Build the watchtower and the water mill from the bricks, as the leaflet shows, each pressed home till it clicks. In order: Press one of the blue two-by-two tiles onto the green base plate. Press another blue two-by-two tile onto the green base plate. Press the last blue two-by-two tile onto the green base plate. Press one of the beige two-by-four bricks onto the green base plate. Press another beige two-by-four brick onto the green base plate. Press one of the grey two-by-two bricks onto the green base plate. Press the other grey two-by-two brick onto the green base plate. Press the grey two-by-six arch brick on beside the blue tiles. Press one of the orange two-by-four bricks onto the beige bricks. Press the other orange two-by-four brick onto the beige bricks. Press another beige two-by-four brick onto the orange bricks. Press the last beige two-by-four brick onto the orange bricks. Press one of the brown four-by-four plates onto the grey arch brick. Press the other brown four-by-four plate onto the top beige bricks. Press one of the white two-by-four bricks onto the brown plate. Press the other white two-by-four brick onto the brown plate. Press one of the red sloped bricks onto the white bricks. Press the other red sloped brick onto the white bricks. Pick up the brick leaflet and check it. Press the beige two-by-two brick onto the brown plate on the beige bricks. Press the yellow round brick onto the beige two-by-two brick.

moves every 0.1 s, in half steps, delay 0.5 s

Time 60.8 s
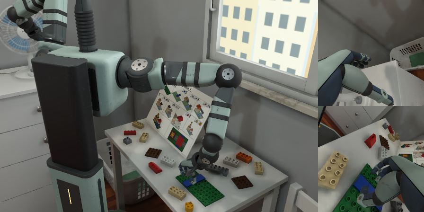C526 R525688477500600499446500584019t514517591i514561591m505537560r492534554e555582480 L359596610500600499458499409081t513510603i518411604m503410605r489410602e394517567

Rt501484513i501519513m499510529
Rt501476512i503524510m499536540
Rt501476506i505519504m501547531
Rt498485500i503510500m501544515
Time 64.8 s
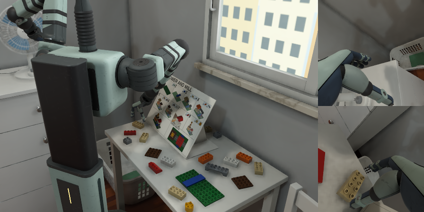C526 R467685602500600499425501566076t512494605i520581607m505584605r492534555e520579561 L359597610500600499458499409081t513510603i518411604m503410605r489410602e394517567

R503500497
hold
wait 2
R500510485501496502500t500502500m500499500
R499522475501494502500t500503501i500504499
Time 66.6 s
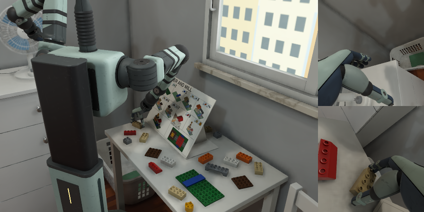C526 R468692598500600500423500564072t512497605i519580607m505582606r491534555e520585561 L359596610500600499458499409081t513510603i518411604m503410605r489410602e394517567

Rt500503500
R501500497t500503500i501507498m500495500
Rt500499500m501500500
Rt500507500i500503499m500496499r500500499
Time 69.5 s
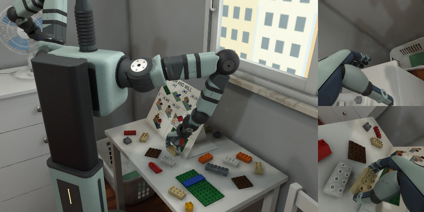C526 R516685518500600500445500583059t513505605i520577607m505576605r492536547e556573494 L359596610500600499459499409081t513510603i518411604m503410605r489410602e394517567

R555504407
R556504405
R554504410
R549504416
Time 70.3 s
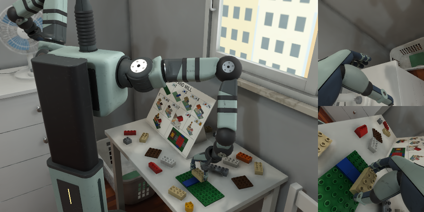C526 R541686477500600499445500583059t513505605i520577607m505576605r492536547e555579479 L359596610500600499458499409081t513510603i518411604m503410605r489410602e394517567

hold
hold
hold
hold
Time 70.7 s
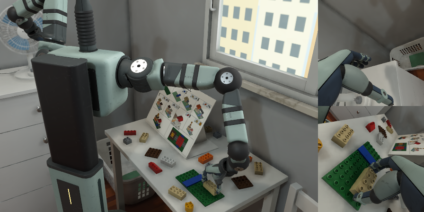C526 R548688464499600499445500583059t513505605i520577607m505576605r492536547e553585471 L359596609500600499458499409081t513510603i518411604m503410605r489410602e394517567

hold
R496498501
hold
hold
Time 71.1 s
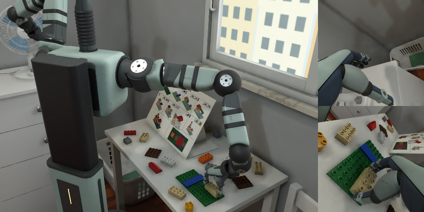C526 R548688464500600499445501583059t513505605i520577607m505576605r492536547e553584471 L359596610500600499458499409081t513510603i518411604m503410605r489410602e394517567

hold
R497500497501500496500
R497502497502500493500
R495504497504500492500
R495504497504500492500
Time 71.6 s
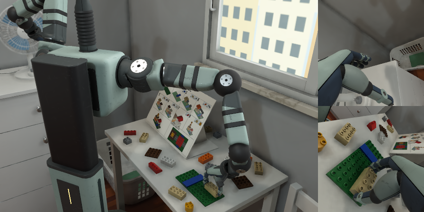C526 R548688464500600499445501583059t513505605i520577607m505576605r492536547e553584471 L359596610500600499458499409081t513510603i518411604m503410605r489410602e394517567

R495506497503502495500
R497506499
R497504499
hold
hold
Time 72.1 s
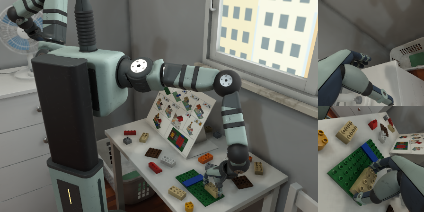C526 R548689463504600501445502583059t513505605i520577607m505576605r492536547e553585470 L359596610500600499458499409081t513510603i518411604m503410605r489410602e394517567

R500508500t501524498i500495501m499483498
R500516500t502538492i499487501m499476495
R500520500t503541489i499484500m499475494
R500524500t503542489m500474494
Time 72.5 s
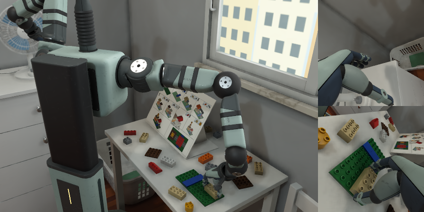C526 R548690463506600502445502584059t513505605i520577607m505575605r492536547e552586469 L359596610500600499458499409081t513510603i518411604m503410605r489410602e394517567

R502522499500500500500t503543489i499484500m500476495
hold
hold
R502524499
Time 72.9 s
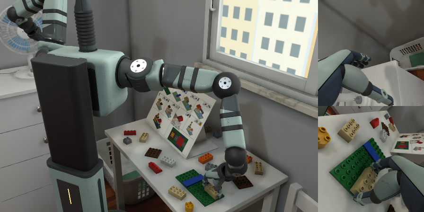C526 R548691463506600502445502584058t512505605i520576607m505575605r492536547e552586469 L359596610500600499458500409081t513510603i518411604m503410605r489410602e394516568

R500526500
hold
hold
R503528501
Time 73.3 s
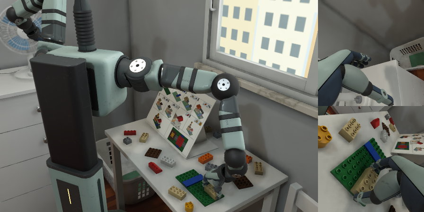C526 R548691463506600503445501583057t512505605i519575607m505574604r492536547e552587468 L358597610500600499458500409081t513510603i518411604m503410605r489410602e394517568

R503530501
hold
hold
hold
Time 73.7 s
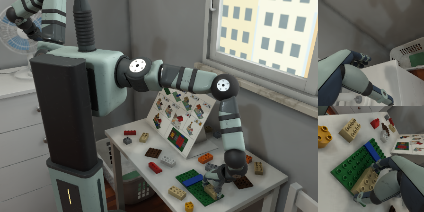C526 R548691463505600503445500583057t512505605i519575607m504574604r492536547e551587467 L358597610500600499458500409081t513510603i518411604m503410605r489410602e394517568

R502514499t501522498i500492501m500488499
R502500499t499500500i499500500m500499500
R501496502t500499500i500501500m500500501
R500496500m500501500
R497494499t500501500i500501500
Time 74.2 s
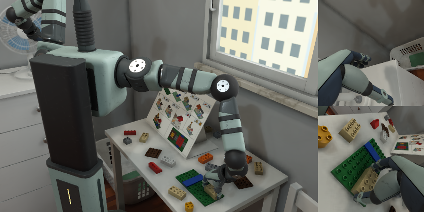C526 R548691463505600504445500583057t512505605i519575607m504574604r492536547e551588467 L358597610500600499458500409081t513510603i518411604m503410605r489410602e394517568

R497492499t501500500i500501500
R497488499t500496500i500505500m500505500
R498484501t500492500i501508499m500507500r500499504
R498484501t500493500i501509498m501506500r500498505
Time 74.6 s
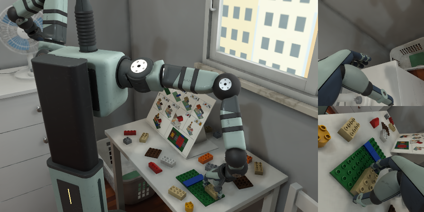C526 R548691463506600502445501584062t512502605i519577607m504576605r492536547e552586469 L359596610500600499459499409081t513510603i518411604m503410605r489410602e394517567

R500484500t500497500m501502500r500498506
R503482501498502507500t500501500r500499505
R505478503495504512500
R505484503i500499500
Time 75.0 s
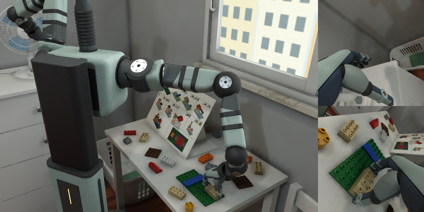C526 R548689463506600502445502584070t512498605i519582607m504580605r492536548e553585470 L359596610500600500458500409081t513510603i518411604m503410605r489410602e394517567

R501494502499502503500r500500501
Ri500498500
Ri500498500
Ri500498500
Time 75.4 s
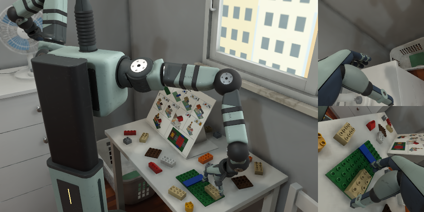C526 R549685464502600500446501584076t512496605i520587605m505582605r492534554e553583473 L359596610500600499458499409081t513510603i518411604m503410605r489410602e394517567

Ri500498500
Rt500503500i500497500m500496500
Rt500504500i500495500m500494500
Rt500504500i500495500
Rt500504500i500495500m500495500
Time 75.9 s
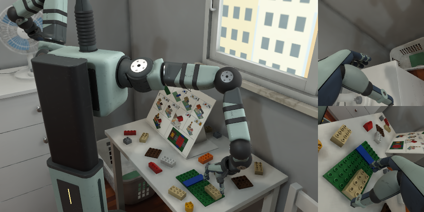C526 R549684464500600500447501585074t512496605i520583605m505582605r492534555e554583473 L359596610500600499458499409081t513510603i518411604m503410605r489410602e394517567

Rt500504500i500495500m500495500
Rt500504500i500495500m500495500
Rt500504500i500495500m500495500
Rt500504500i500495500m500495500
Rt500504500i500495500m500495500
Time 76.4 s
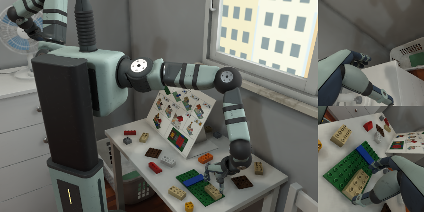C526 R549684464500600500447501585064t512501605i520578605m505576605r492534555e554583473 L359596610500600499458499409081t513510603i518411604m503410605r489410602e394517567

Rt500504500i500495500m500495500
Rt500504500i500495500m500495500
Rt500504500i500495500m500495500
Rt500504500i500495500m500496500
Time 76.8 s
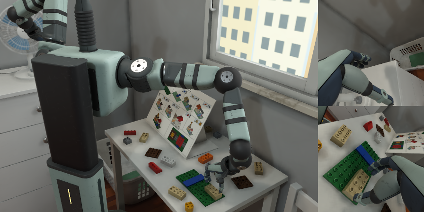C526 R549684464500600500447501585053t512505605i519572605m505570605r492534555e554583473 L359596610500600499458499409081t513510603i518411604m503410605r489410602e394517567

Rt500504500i500495500m500496500
Rt500504500i500495500m500496500
Rt500505500i500495500m500496500
Rt500505500i500495500m500496500
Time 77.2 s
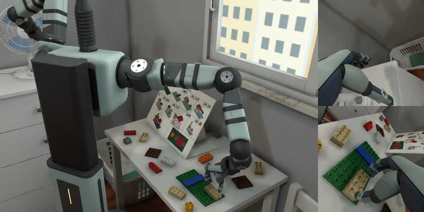C526 R549684464500600500447501585043t512510605i519566605m505564605r492534555e554583473 L359596610500600499458499409081t513510603i518411604m503410605r489410602e394517567

Rt500505500i500495500m500496500
Rt500505500i500495500m500496500
Rt500505500i500495500m500496500
Rt500505500i500495500m500496500
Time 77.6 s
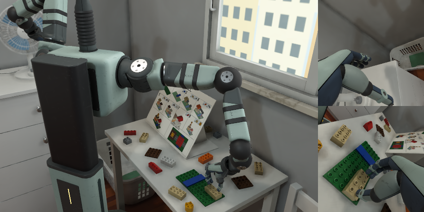C526 R549684464500600500447501585033t512514605i519560605m505560605r492534555e554583473 L359596610500600499458499409081t513510603i518411604m503410605r489410602e394517567

Rt500506500i500495500m500496500
Rt500506500i500495500m500496500
Rt500506500m500496500
Rt500506500m500496500
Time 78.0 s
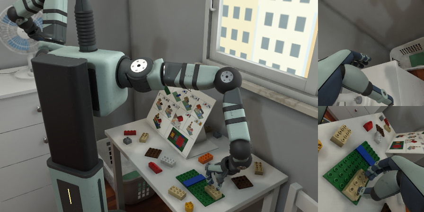C526 R549684464500600500447501585022t513520605i519554605m505555605r492534555e554583473 L359596610500600499458499409081t513510603i518411604m503410605r489410602e394517567

Rt500504499i500498500m500499500
Rt501512496i499494498m500495498r500500498
Rt500503499i500499500m500499500r500500501
Rt500500501i501502500r500500501
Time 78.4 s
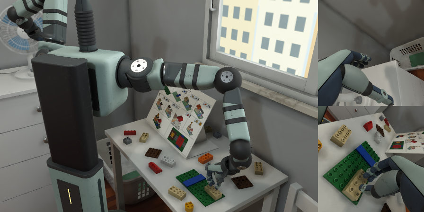C526 R549684464500600500447501585010t513526605i520548606m505550605r492534555e554583473 L359596610500600499458499409081t513510603i518411604m503410605r489410602e394517567

Ri501503501r500500501
R497506499
R498522501503500501500t500499500
R500528500
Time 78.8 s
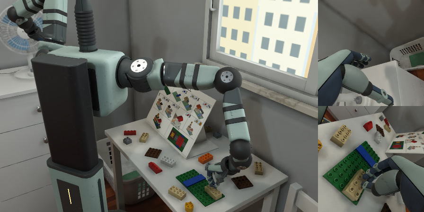C526 R549684464500600500447501585000t513535603i519544605m505546604r492534554e554583473 L359596610500600499458499409081t513510603i518411604m503410605r489410602e394517567

R499522498
R499522498
Ri500501500
R501522497
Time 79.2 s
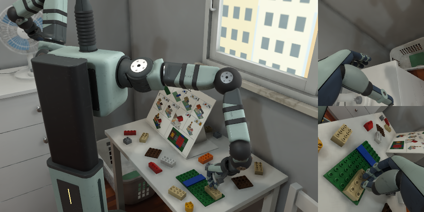C526 R549687464500600500447500585003t513532605i520547606m505547605r492534556e553584471 L359596610500600499458499409081t513510603i518411604m503410605r489410602e394517567

Ri501502500
hold
R501512497t502501501i501502501m500501501
R501492497t502501500m500501500
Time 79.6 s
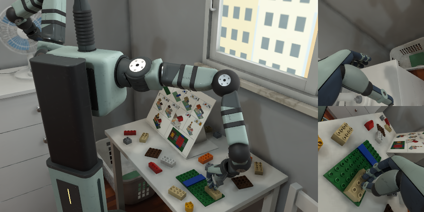C526 R549687464500600500447500585004t512530604i520546605m505547605r492534556e553585471 L358597610500600499458500409081t513510603i518411604m503410605r489410602e394516568

R499482498t501505499i499499500m500498499r500500499
R498484501t500499500i499499500m501500500r500501500
Rt499499500m500500501r500500501
Rm500501501r500500501
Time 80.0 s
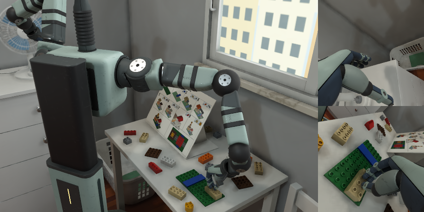C526 R549687464500600500447500585003t512531604i520547605m505547605r492534556e553585471 L358597610500600499459500409081t513510603i518411604m503410605r489410602e394517568

hold
R499498498
Rt500498500i500502500m500502500
Rt500494500i500505500m500505500
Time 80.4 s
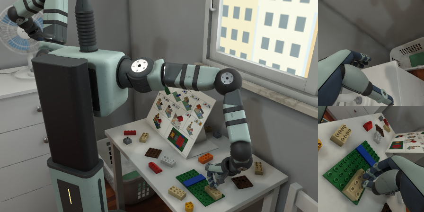C526 R549685464500600501447499585002t513532604i519547605m506547605r492534555e553584472 L359596610500600499458499409081t513510603i518411604m503410605r489410602e394517567

R500494500t500491500i500509500m500508500
R511486509500502500500t500489500i500511500m500511500
R529480520500506500500t500488500i500512500m500512500
R559486540500518500500t500488500i500512500m500512500
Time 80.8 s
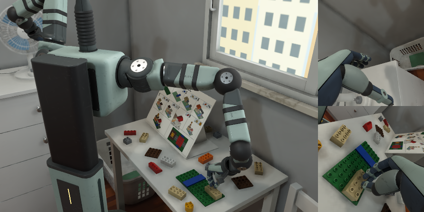C526 R549684464500600501447499585004t512531604i519548605m505548605r492534556e553583472 L359596610500600499458499409081t513510603i518411604m503410605r489410602e394517567

R585496557500532500500t500488500i500511500m500511500
R599502568500544500500t500488500i500511500m500511500
R601506569498552501500t500488500i500511500m500511500e495500489
R603506568498554501500t500488500i500512500m500512500
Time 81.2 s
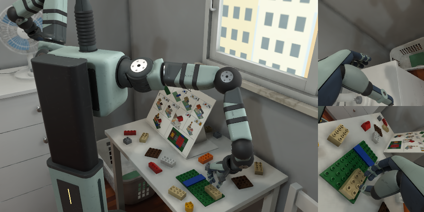C526 R552682466500600501449499586026t512520604i519559605m505559605r492534556e554582474 L359596610500600499458499409081t513510603i518411604m503410605r489410602e394517567

R604504570499554498500t500488500i500512500m500512500
R601504569499550498500
R593506563500542500500
R574504550500530500500
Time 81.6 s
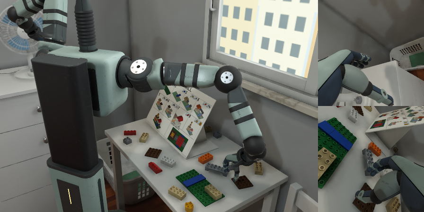C526 R573683480499600500477500597053t512506604i520572606m505572606r492534556e553582473 L359596610500600499458499409081t513510603i518411604m503410605r489410602e394517567

R551502535499520498500
R524500516
hold
hold
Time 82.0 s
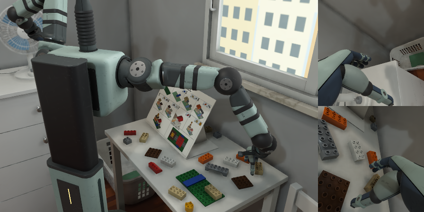C526 R595684494500600500514500599077t512495604i520584606m505584606r492534556e553584472 L359596610500600499458499409081t513510603i518411604m503410605r489410602e394516568

hold
hold
hold
hold
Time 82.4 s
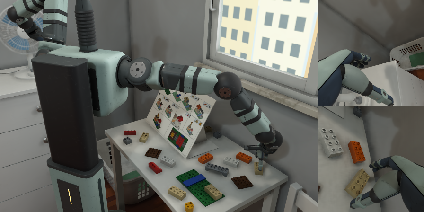C526 R603685499500600500523500597077t512494604i520584606m505584606r492534556e553586471 L359596610500600499458499409081t513510603i518411604m503410605r489410602e394516567

R496496499
hold
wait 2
R500514506500502500500t500504500i500498500m500497500
R502528512t500505500i500496500m500496500
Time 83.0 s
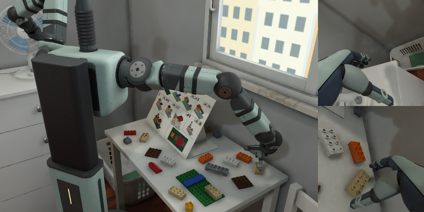C526 R603685499500600500522500597077t512494604i520584606m505584606r492534556e553586471 L359596610500600499458499409081t513510603i518411604m503410605r489410602e394516567

R500530508m500496500
R501524504502500499500t500504500i500497500m500496500
R498516501t500505500i500497500m500495500
Rt500505500i500497500
R497500499t500505500i500497500m500495500
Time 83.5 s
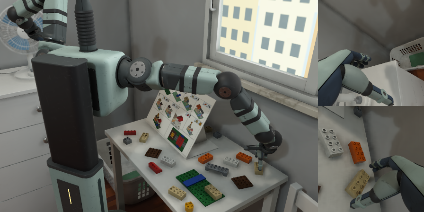C526 R603687500500600500523500597074t512496605i520583606m505583606r492534556e552589470 L359596610500600499458499409081t513510603i518411604m503410605r489410602e394516567

R497500499t501500500i500497500m500500499
Rt500499500i500497500
R497500499t500502500i500501500m500499500
Rt500511500i500498500m500495500r500500498
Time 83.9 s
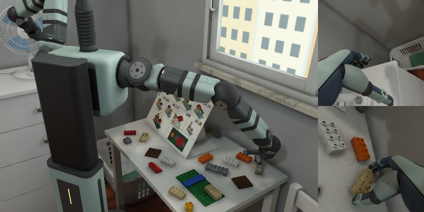C526 R603692501500600501523499597064t512502605i519579606m505578606r492534556e551594467 L359596610500600499458499409081t513510603i518411604m503410605r489410602e394516567

Rt501519500i500494501m500492500
R497496497t501522498i500490500m500489499r500500497
R486486490
R471476480500496500500i499489500m500488499r500500498
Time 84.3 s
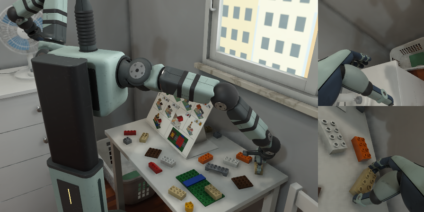C526 R603692501500600500523500597062t513502604i519576606m505577605r492534556e551595467 L359596610500600499458499409081t513510603i518411604m503410605r489410602e394516567

R443472463500486500500r500500498
R421472449500478500500r500500498
R408472439500472500500r500500498
R403474436503466501500e501476510
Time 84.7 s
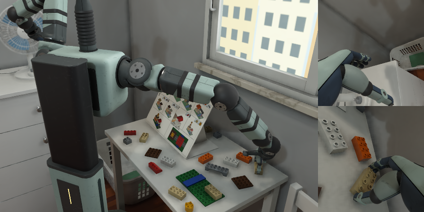C526 R603692500500600500523500597058t513505605i520577606m506577605r492534554e551593468 L359596610500600499458499409081t513510603i518411604m503410605r489410602e394516567

R402478434503462501500i500490500r500500498e501484502
R401478432503460501500e501492502
R401478430500460500500e502492506
R402478434500460500500r500501498e497494499
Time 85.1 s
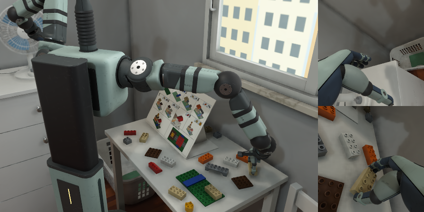C526 R590686492500600499511500599058t513505604i519576606m506576605r492534551e554583474 L359596610500600499458499409081t513510603i518411604m503410605r489410602e394516567

R402480434500462500500e498488494
R405484435500464500500e494494487
R413506441501468502500e493502477
R424530450501474502500t501521498r500501499
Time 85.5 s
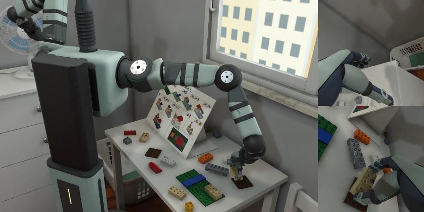C526 R569681477500600500483500599058t513505604i520576605m506576605r492534549e554581475 L359596610500600499459499409081t513510603i518411604m503410605r489410602e394517567

R455544470500482500500
R481544487500490500500
R497526497
R498508501
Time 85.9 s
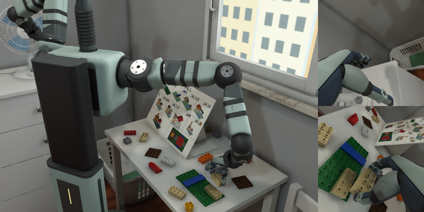C526 R548678464500600500457500590058t513505604i520576605m506576605r492535548e553580473 L359596610500600499458499409081t513510603i518411604m503410605r489410602e394517567

hold
hold
R503502501499498498500
R505506503501498497500
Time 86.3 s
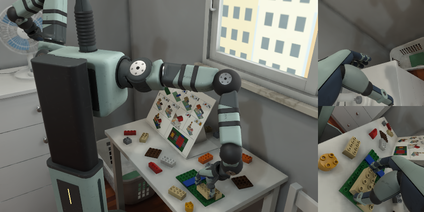C526 R540687458499600500447499585058t513505604i520576605m506576605r492536547e552585468 L359596609500600499458499409081t513510603i518411604m503410605r489410602e394517567

R507506502501500497500
R505506503501500497500
R503506501
R500506500
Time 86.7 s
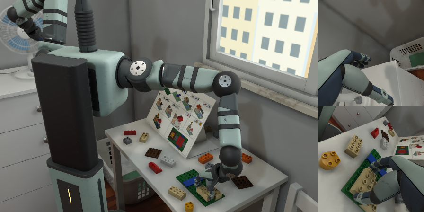C526 R540687458499600500447499585058t513505604i520576605m506576605r492536547e552585468 L359596610500600499458499409081t513510603i518411604m503410605r489410602e394517567

R498504501
hold
hold
R498508501t502532494i499485499m499484497
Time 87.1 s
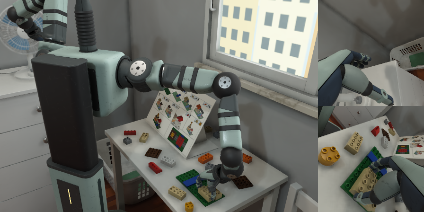C526 R541689459501600501446500584058t513505604i520576605m506576605r492536547e551586467 L359596610500600499458499409081t513510603i518411604m503410605r489410602e394517567

R498516501t503542489i498479498m499478495
R498522501t503543488
R500526500t503544487i499478498m499478495
Rt503543488i499480498m499479496
